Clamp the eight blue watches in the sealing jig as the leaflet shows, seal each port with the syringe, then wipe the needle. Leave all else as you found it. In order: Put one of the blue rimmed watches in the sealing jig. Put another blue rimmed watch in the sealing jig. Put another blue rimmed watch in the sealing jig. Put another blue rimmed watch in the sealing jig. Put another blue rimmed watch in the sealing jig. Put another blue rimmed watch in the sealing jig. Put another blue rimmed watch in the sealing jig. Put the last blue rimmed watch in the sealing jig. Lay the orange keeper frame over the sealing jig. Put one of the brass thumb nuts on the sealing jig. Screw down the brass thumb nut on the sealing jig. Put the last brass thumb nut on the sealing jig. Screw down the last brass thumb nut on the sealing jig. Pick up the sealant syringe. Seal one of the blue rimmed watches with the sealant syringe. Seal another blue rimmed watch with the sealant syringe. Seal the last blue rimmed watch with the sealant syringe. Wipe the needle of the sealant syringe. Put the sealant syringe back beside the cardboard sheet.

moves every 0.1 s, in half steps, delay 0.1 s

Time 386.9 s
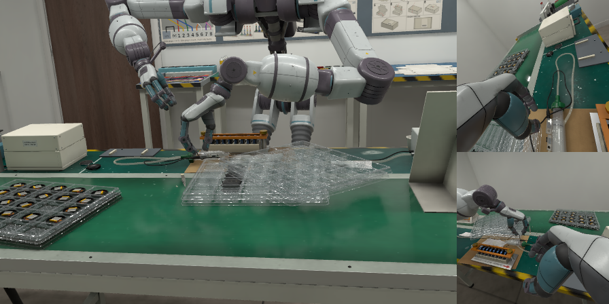C516 R437570671556582490483500401050t521523653i534594655m509593655e374480800 L467595602500600500592500538019t521462653i530423655m506421654e605554622

L500518500t500501500i500501500m500501500
L500508500t500501500i500499500
hold
hold
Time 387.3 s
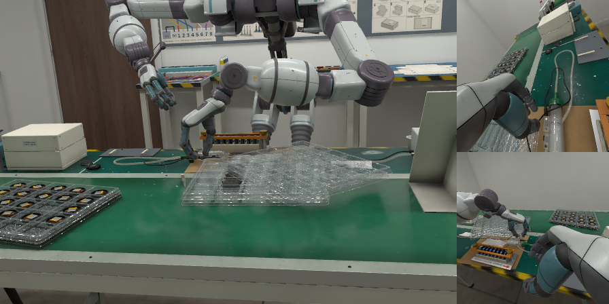C516 R437570671556582490483500401050t521523653i534594655m509593655e374480800 L467599602500600500592500538018t521461653i530424654m506422654e605556624

hold
L500502500
L500506500
L500508498
L502510498
L502510500
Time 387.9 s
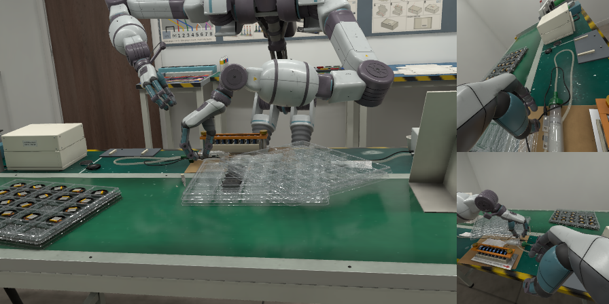C516 R437570671556582490483500401050t521523653i534594655m509593655e374480800 L467600602500600500592500538018t521461653i530423654m506422654e605556624

L500510500
L500510500
L500512500
L500512500
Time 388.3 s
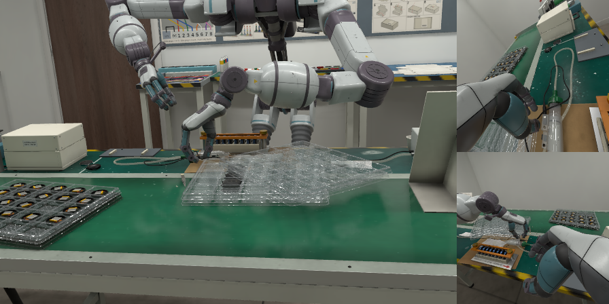C516 R437570671556582490483500401050t521523653i534594655m509593655e374480800 L467602602500600500592500538018t521461653i530423654m506422654e605557625

L500510500
L500510500
L500510500
hold
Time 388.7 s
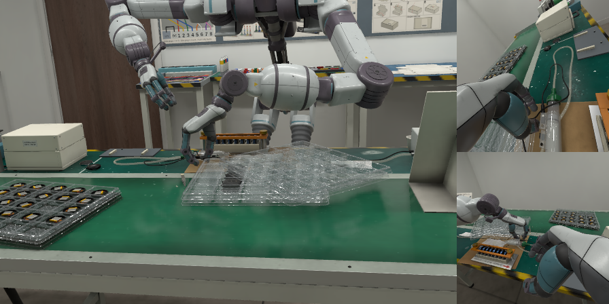C516 R437570671556582490483500401050t521523653i534594655m509593655e374480800 L467604602500600500592500538018t521461653i530423654m506422654e605558625

L500502500
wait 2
Lt500498500i500503500m500503500
Lt500496500i500504500m500505500
Li500505500m500505500
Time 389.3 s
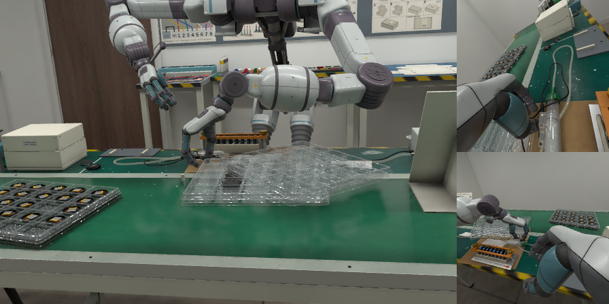C516 R437570671556582490483500401050t521523653i534594655m509593655e374480800 L467605602500600500592500538016t521460653i530424655m506424654e605558625

Lt500497500i500505500m500505500
Lt500497500i500505500m500505500
Lt500497500i500505500m500505500
Lt500497500i500505500m500505500
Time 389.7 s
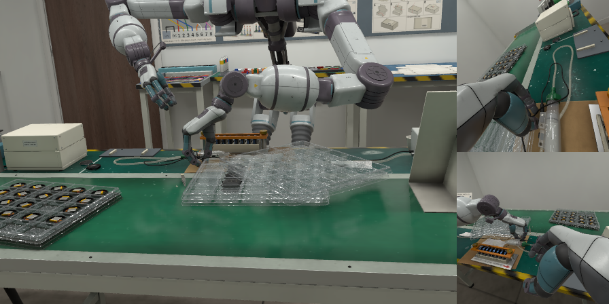C516 R437570671556582490483500401050t521523653i534594655m509593655e374480800 L467605602500600500592500538006t521456653i530430655m506430655e605558625

Lt500497500i500505500m500505500
Lt500496500i500506500m500505500
Lt500496500i500506499m500505500
Lt500495500
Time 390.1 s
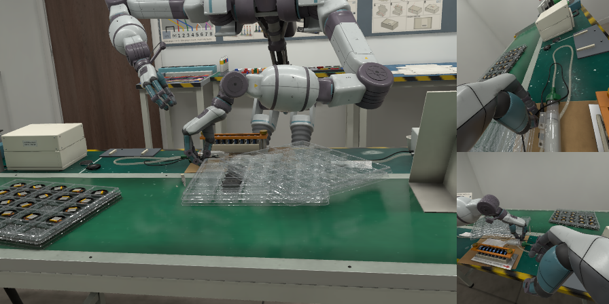C516 R437570671556582490483500401050t521523653i534594655m509593655e374480800 L467605602500600500592500538000t522454653i530435656m506436655e605558625

Lt500494500m500500499
Lt500495499i500503499m500502499
Lt500493498i500504499m500504499
Lt500494498m500504499
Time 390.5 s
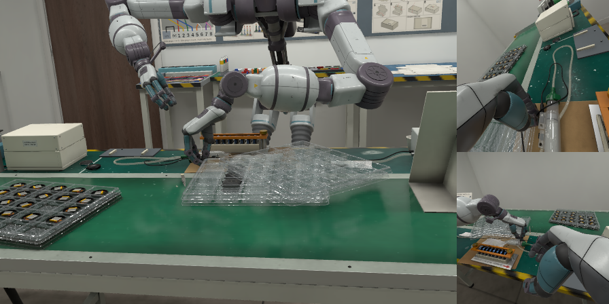C516 R437570671556582490483500401050t521523653i534594655m509593655e374480800 L467605602500600500592500538000t521453654i530438655m506437655e605558625

hold
hold
L500494500
L498488500e500490492
L498478500
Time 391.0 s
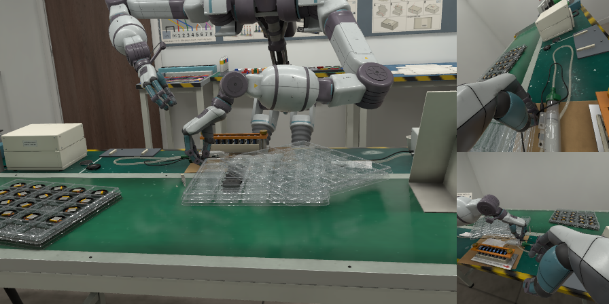C516 R437570671556582490483500401050t521523653i534594655m509593655e374480800 L467604602500600500592500538000t522452654i530438655m506439655e605558625

L496468501500498500500
L493458504500494500500
L487452507500490500500
L482448510500486500500
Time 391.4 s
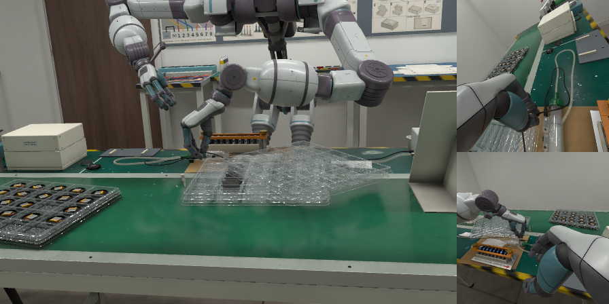C516 R437570671556582490483500401050t521523653i534594655m509593655e374480801 L466598602500600500592500540000t522452654i530438655m506440654e604556623

L477448509500482500500
L474456503500476500500t500494498
L469470500500470498500t500493498i499505498
L468488492500466498500i499506498e449506498
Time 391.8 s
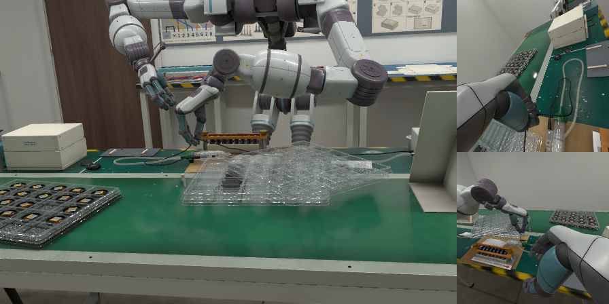C516 R437570671556582490483500401050t521523653i534594655m509593655e374480800 L462588603499600500586501551000t522453654i530438655m506440654e598555622

L467502487500464500500t501491497m500501499e447510503
L475518477500462500500t502490497i500506498e455516509
L482528473498462500500
L488534470498462500500
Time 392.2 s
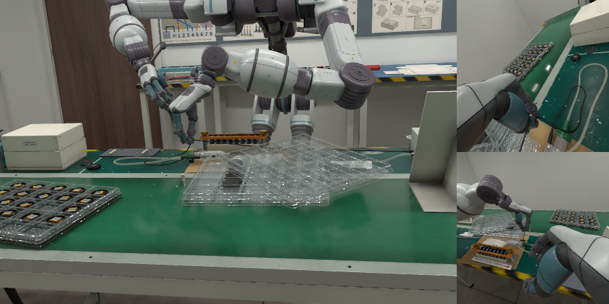C516 R437570671556582490483500401050t521523653i534594655m509593655e374480800 L457588600500600501570499572000t517456654i530441654m506441653e589558623

L488534470498464500500
L489526476498472498500
L490518484498480498500t506488497
L493510493
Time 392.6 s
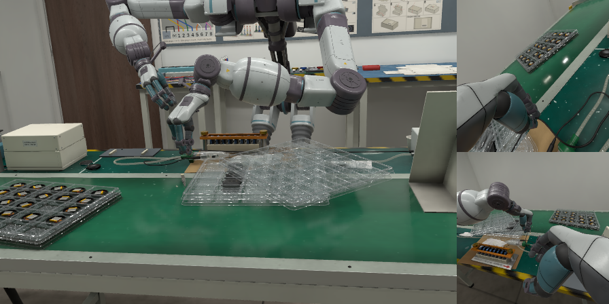C516 R437570671556582490483500401050t521523653i534594655m509593655e374480800 L456594594500600500550500587000t516455654i530442653m506441653e583562626

hold
hold
hold
L494504501500498500500t507482495i499506498m501503499
